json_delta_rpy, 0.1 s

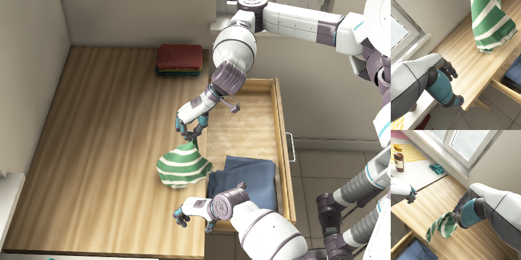R 675 -7 421, 0 0 -100, 98 18 0, 0, tips 21 54 150, 27 69 154, 7 63 151. L 659 217 230, 0 0 -100, -91 42 0, 60, tips 21 -18 153, 30 -98 154, 6 -98 155. Base. Camera 682 1061 1618, -1 -67 -74, -100 1 1

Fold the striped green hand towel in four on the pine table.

{"right": {"position": {"x": 5.3, "y": 0.6, "z": 0.0}}, "left": {"grip": 0.51}}
